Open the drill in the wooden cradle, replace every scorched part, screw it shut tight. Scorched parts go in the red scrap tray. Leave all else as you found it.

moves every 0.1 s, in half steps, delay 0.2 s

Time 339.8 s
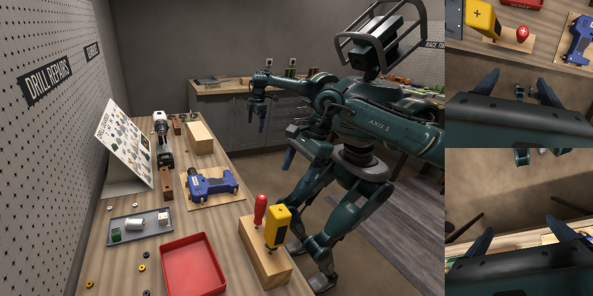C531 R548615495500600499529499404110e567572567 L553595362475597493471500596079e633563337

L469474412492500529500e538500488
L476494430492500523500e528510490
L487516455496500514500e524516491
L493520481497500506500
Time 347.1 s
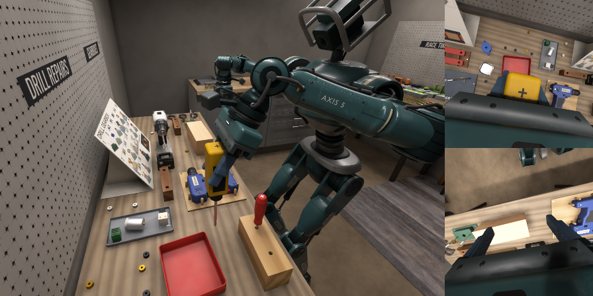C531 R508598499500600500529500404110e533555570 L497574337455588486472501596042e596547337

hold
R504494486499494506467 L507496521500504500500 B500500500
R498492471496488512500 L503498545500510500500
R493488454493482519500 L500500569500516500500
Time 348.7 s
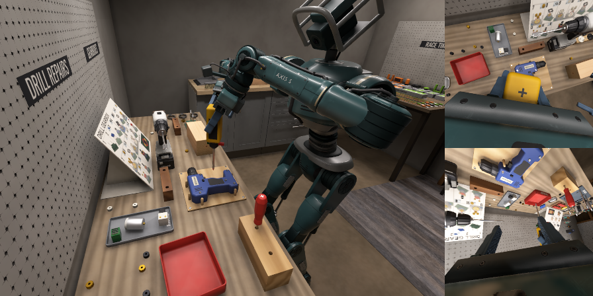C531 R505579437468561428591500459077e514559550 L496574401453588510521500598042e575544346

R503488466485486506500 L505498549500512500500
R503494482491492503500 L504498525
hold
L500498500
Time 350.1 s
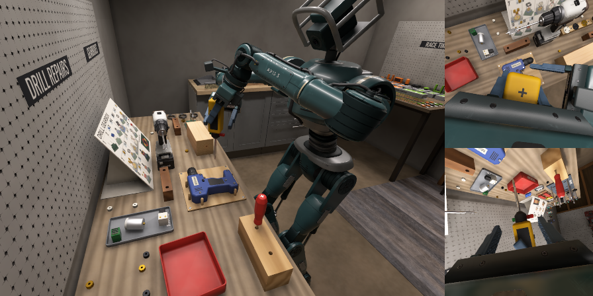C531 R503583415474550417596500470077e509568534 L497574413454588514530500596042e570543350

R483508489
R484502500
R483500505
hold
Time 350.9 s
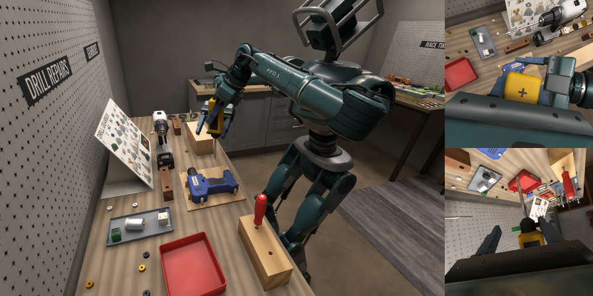C531 R498586411474549417595500470077e509568532 L497574413454588514530500596042e570543350

R525460562
R521464558
R516474543
R509486522
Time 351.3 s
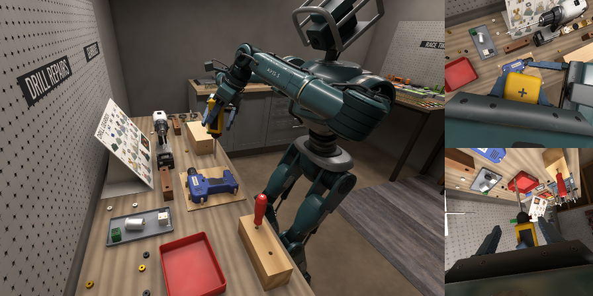C531 R503580422474549417595500470077e511565543 L497574413454588514530500595042e570543350

hold
R500500500
hold
R500500502500498500500 L502500500
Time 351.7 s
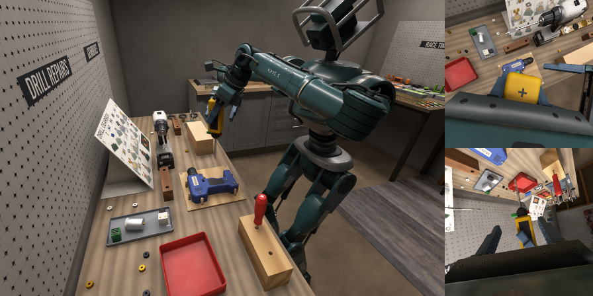C531 R505577426474549417595500470077e512564545 L497574413454588514530500596042e570543350

R504502517500494500500 L510508500500494500500
R506502537500488500500 L518520499500484500500
R511502560500482500500 L530532501500474500500
R514502579500476500500 L542544500500466500500e509502491
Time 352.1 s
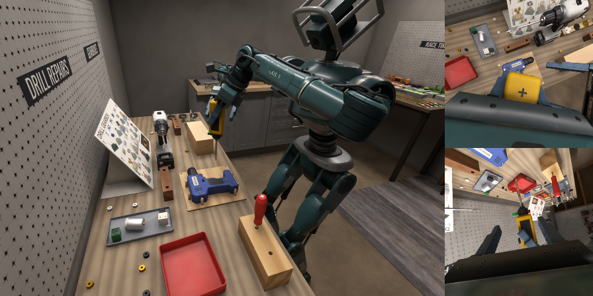C531 R505578430478550416597500475077e514564550 L499576412453588511524500597042e570544349

R515504589502472500500 L553556500500458500500e505504495
R516506594502472500500 L559564499500452500500e498506500
R518506594500472500500 L555560498502454498500
R518504594500470500500 L546550501502462498500
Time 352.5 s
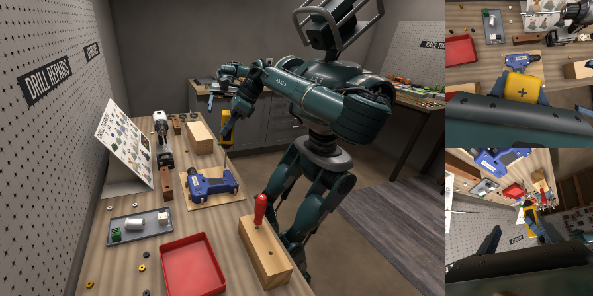C531 R508578448494550414600500493077e526563569 L510588413451587497494501600042e571545348

R517504590500470500500 L534536501500472498500
R516504583500472500500 L524524500500480500500
R512502567500480500500 L512512500500490500500
R509502546500486500500
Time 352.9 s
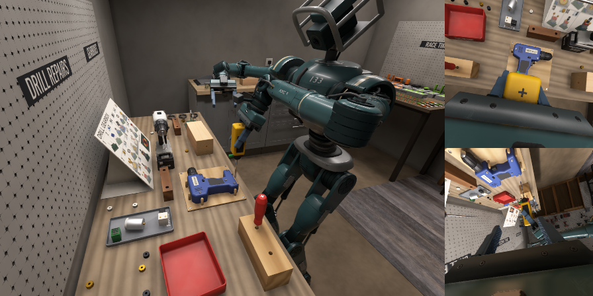C531 R511579468512549414599500513077e539563581 L517597413453587487472500596042e569547350

R505502523500492498500
hold
hold
L498504502
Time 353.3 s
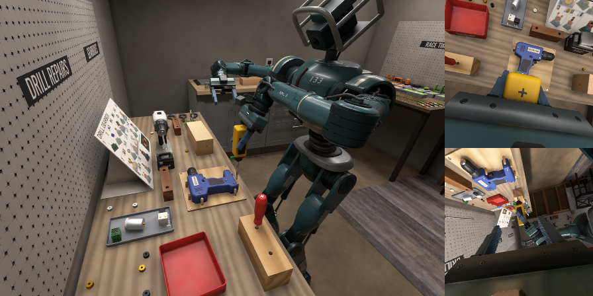C531 R512579474517549415598500520077e543563584 L518597413454588486471500596042e568548350

L493510505
L491514505
L491512505
L495510503
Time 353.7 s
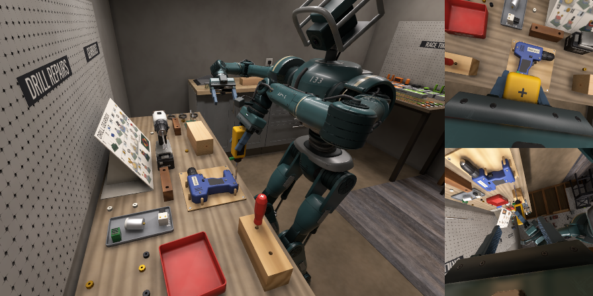C531 R512579474517549415598500520077e543563584 L517599413454588486471500596042e567549351

L498510502
L500510500
L502510500
L502510500
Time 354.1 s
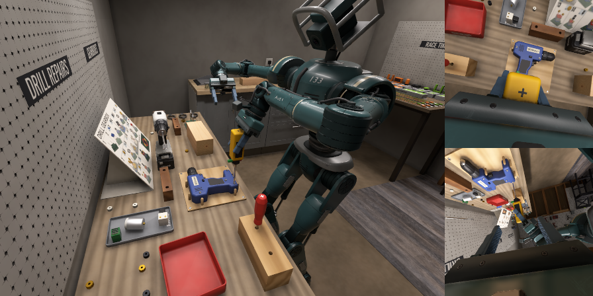C531 R512579474517549415598500520077e543563584 L516602414454588486471500596042e567550351

L500512500
L498514500
L498518500
hold
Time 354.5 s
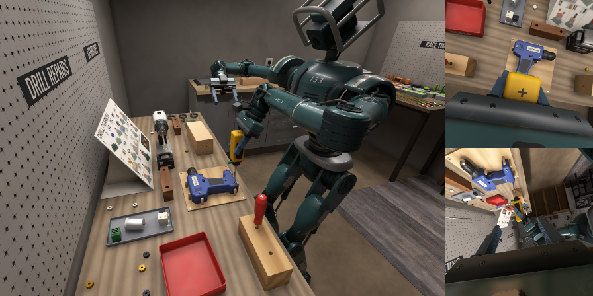C531 R513579474517549415598500520077e543563584 L516603414454588486471500596042e566551351

hold
hold
hold
hold
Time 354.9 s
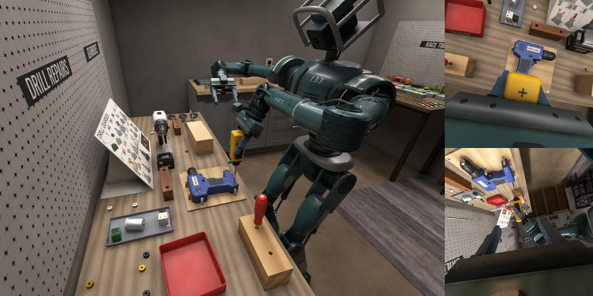C531 R513579474517549415598500520077e543563584 L516603414454588486471500596042e566551351

L498520498
hold
hold
hold
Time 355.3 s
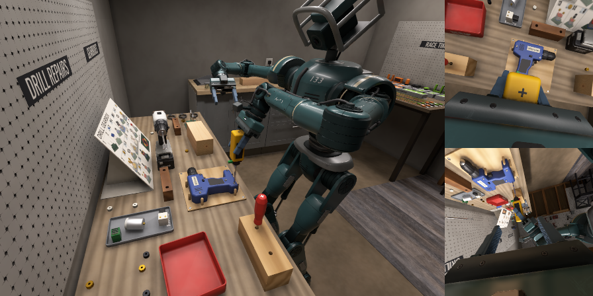C531 R513579474517549415598500520077e543563584 L516603414454587486471500596042e566551351

hold
hold
hold
L498522498
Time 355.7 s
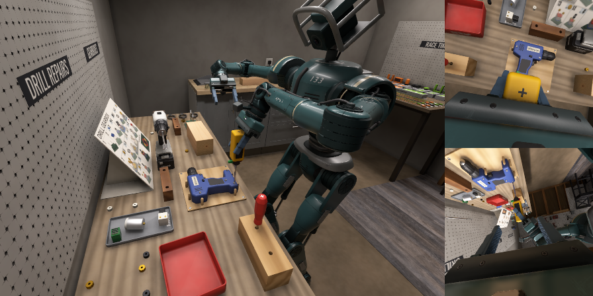C531 R513579474517549415598500520077e543563584 L516602414454587486471500596042e566551351

hold
hold
L496522497
hold
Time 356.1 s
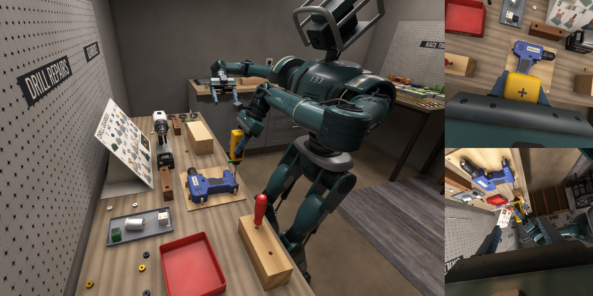C531 R513579474517549415598500520077e543563584 L516602414454587486471500596042e566551351

L498522498
hold
L498522498
hold
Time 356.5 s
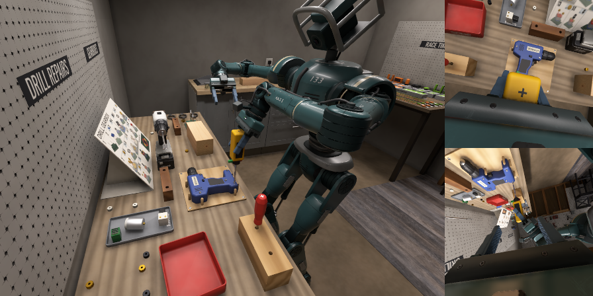C531 R513579474517549415598500520077e543563584 L516602414454587486471500596042e567551351

hold
L496522497
hold
hold
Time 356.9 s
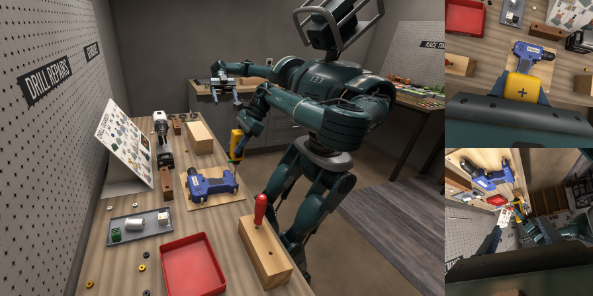C531 R513579474517549415598500520077e543563584 L516602414454587486471500596042e566551351

hold
L498520498
hold
hold
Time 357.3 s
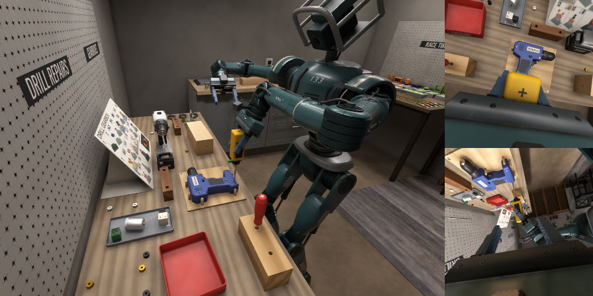C531 R513579474517549415598500520077e543563584 L516602414454587486471500596042e567551351

hold
hold
L498516498
L498500498
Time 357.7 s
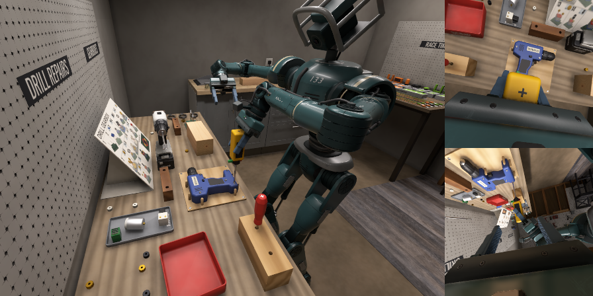C531 R513579474517549415598500520077e543563584 L516602414454587486471500596042e567551351

L498482500
L498468500
L498466502
L484486510e488488514
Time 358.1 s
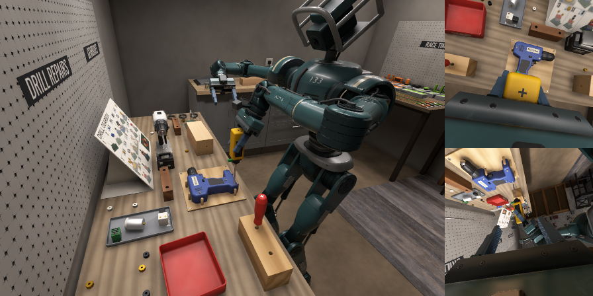C531 R512579474517549415598500520077e543563584 L516599414454588486471500596042e567549351

L469502518e476496525
L462510521e474502526
L467510519e476504527
L480506513e485500516
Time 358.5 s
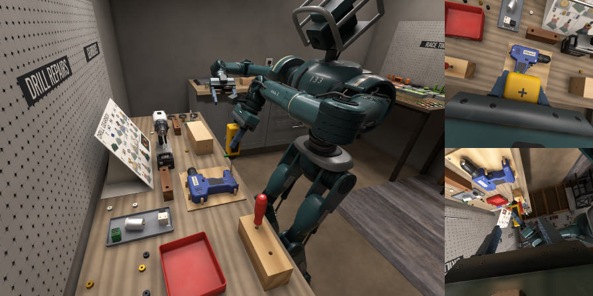C531 R512579474517549415598500520077e543563584 L510598417454588486471500596042e563548355

hold
hold
hold
L502506498500498500500
L502512498
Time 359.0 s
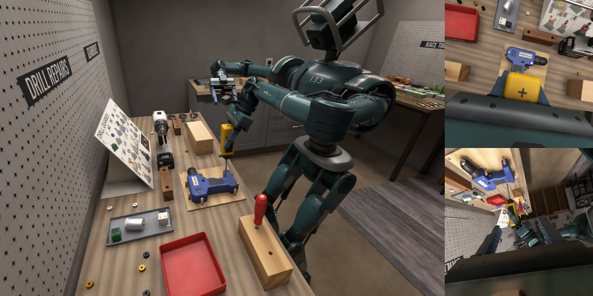C531 R512579474517549415598500520077e543563584 L508599418454588486471500596042e561548357

L502514500
L502512500
L502512500
L500512500
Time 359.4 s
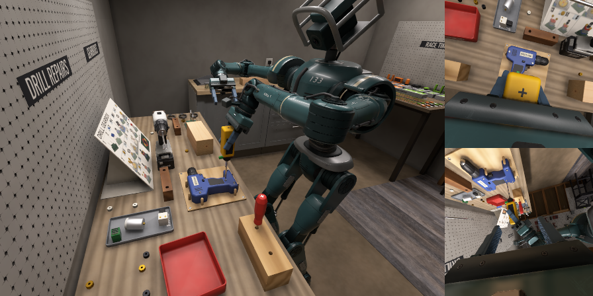C531 R512579474517549415598500520077e543563584 L508602418454588486470500595042e561550357

L500514500
L500518500
hold
hold
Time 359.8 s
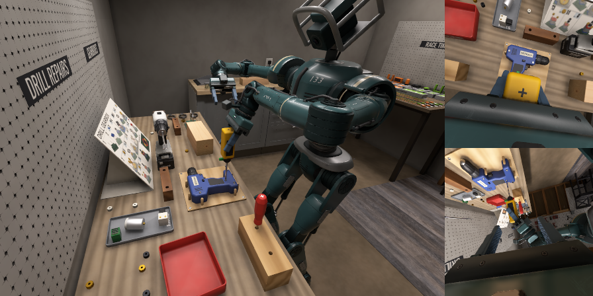C531 R513579474517549415598500520077e543563584 L508603418454587486470500595042e561550357

hold
L498520498
hold
L498520498
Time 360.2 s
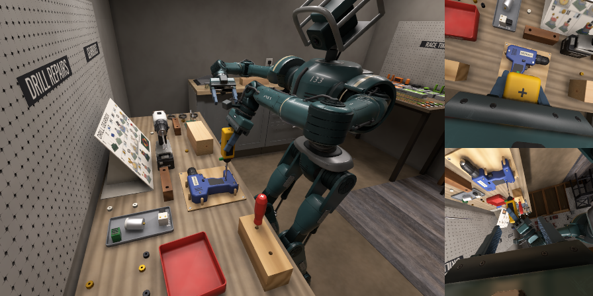C531 R513579474517549415598500520077e543563584 L508603418454587485470500595042e561550357

hold
hold
hold
hold
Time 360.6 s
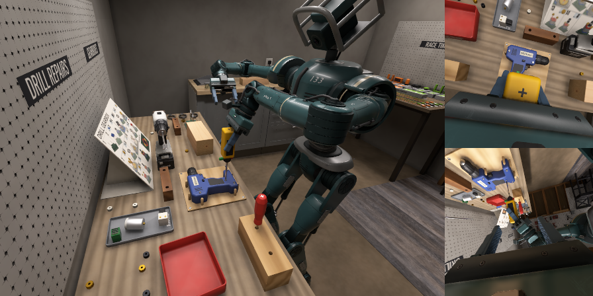C531 R513579474517549415598500520077e543563584 L508602418454587485470500595042e561550357

hold
hold
L498522498
hold
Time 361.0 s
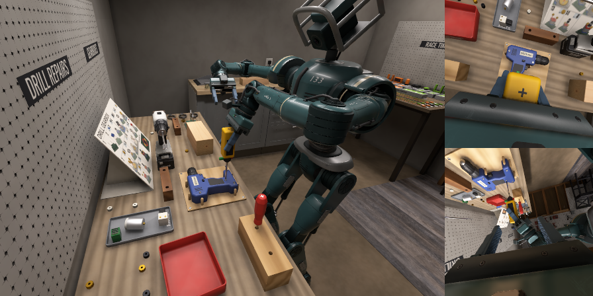C531 R513579474517549415598500520077e543563584 L508602418454587485470500595042e561550357

L498522498
L498522498
hold
L498522498
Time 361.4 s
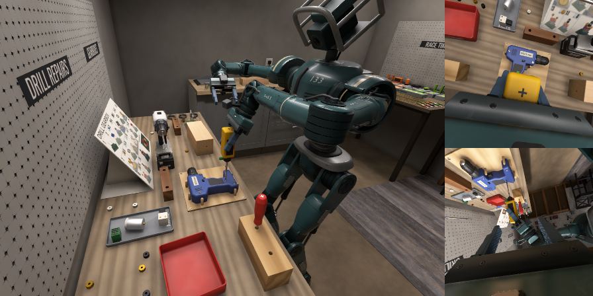C531 R513579474517549415598500520077e543563584 L508602418454587485470500595042e561550357

hold
L498522498
hold
hold
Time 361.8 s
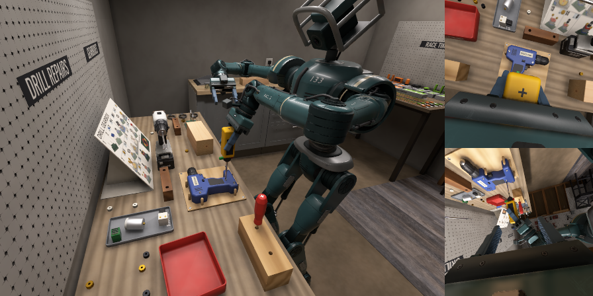C531 R513579474517549415598500520077e543563584 L508602418454587485470500595042e561550357

L498522498
hold
hold
hold
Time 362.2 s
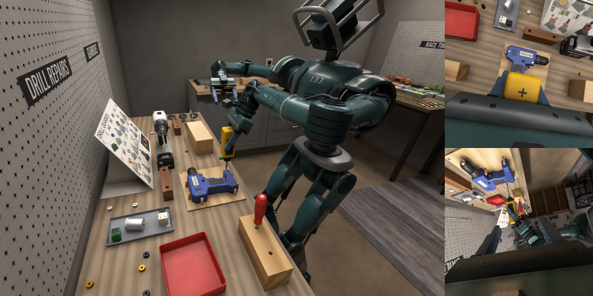C531 R513579474517549415598500520077e543563584 L508602418454587485470500595042e561550357

L498520498
hold
hold
hold
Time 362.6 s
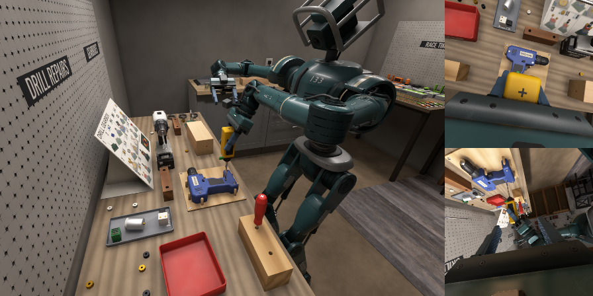C531 R513579474517549415598500520077e543563584 L508602418454587485470500595042e561550357

hold
hold
hold
L498500498
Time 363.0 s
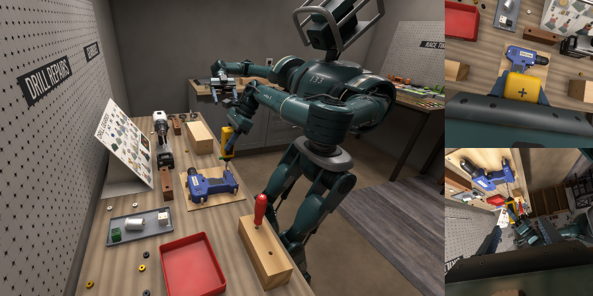C531 R513579474517549415598500520077e543563584 L508602418454587485470500595042e561550357

L498482498
L498470498
L501466504
L503482519
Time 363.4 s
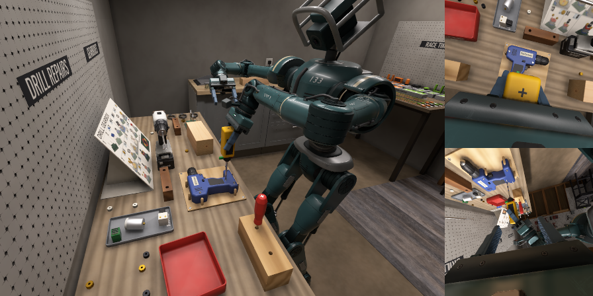C531 R512579474518549415598499520077e543563584 L508600418454588486470500595042e561549357

L504498537
L506508555
L508510566e462496553
L507510558e469496546
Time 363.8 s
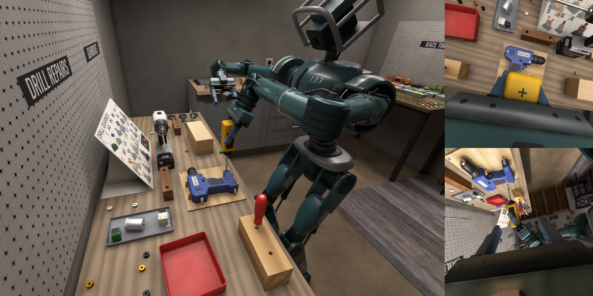C531 R512579474517549415598500520077e543563584 L508597423454588485470500595042e557548362

L506506543e479496533
L503502521e489500519
L501500506
hold
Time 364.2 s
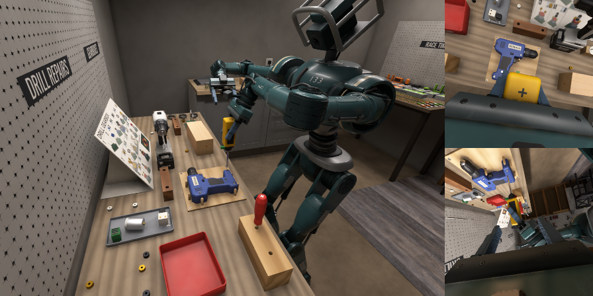C531 R512579474517549415598500520077e543563584 L509599434454588485470500595042e552547369

hold
L502504502
L502510502500502500500
L502514502
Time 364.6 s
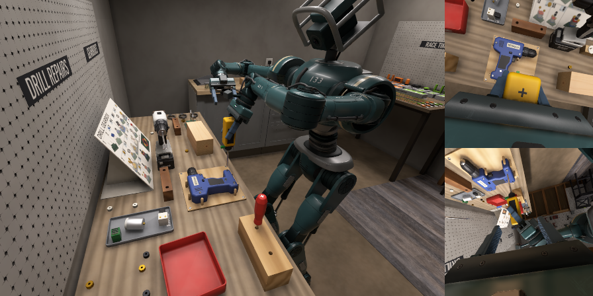C531 R512579474517549415598500520077e543563584 L509599435454588486470500595042e551548370

L502514500
L502512500
L500510500
L500512500
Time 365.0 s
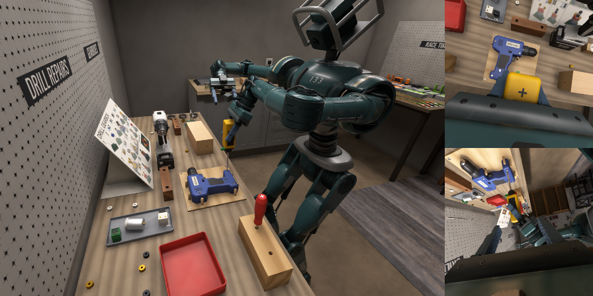C531 R512579474517549415598500520077e543563584 L510602435454588486471500596042e551549370

L500518500
hold
hold
hold
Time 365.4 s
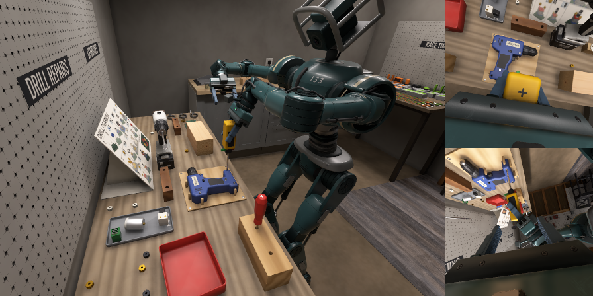C531 R513579474517549415598500520077e543563584 L510603435453587486471500596042e551550370

hold
hold
hold
hold
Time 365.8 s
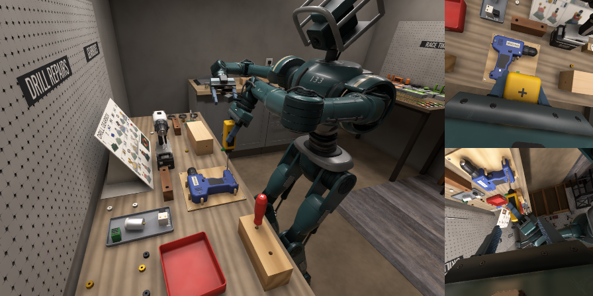C531 R513579474517549415598500520077e543563584 L510603435453587486471500596042e551550370

hold
hold
hold
hold
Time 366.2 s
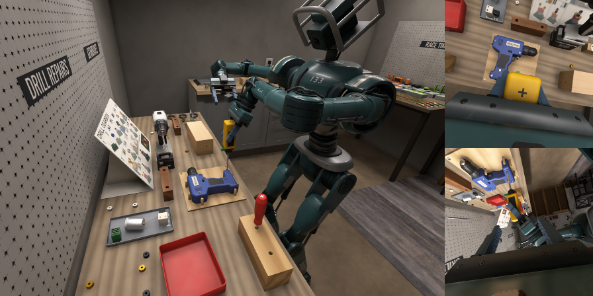C531 R513579474517549415598500520077e543563584 L510602435453587486471500596042e551549370

hold
hold
hold
hold
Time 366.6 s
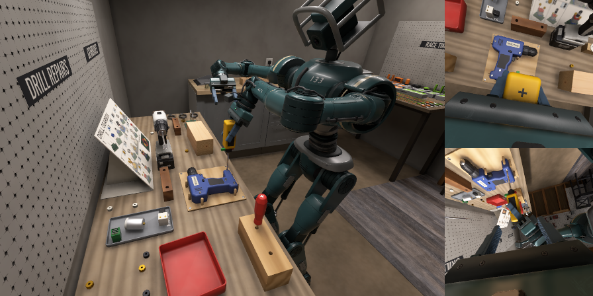C531 R513579474517549415598500520077e543563584 L510602435453587486471500596042e551549370

L498522498
hold
L496522497
hold
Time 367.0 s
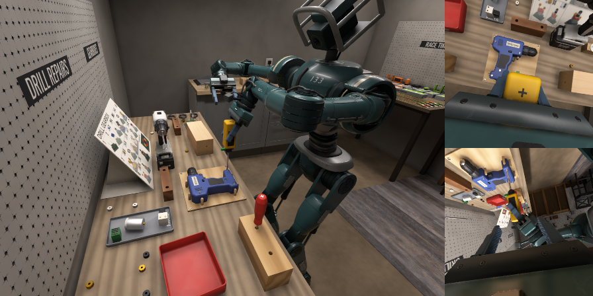C531 R513579474517549415598500520077e543563584 L510602435453587486471500596042e551549370

L498522498
hold
L498522498
hold
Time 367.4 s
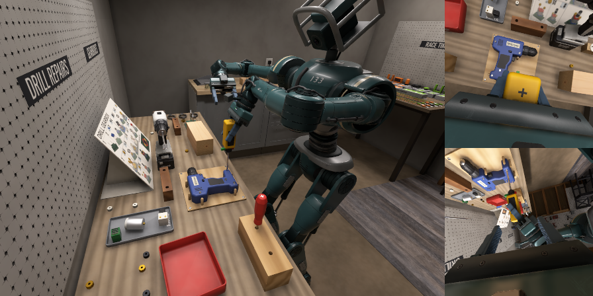C531 R513579474517549415598500520077e543563584 L510602435453587486471500596042e551549370

L498522498
hold
L498520500
hold
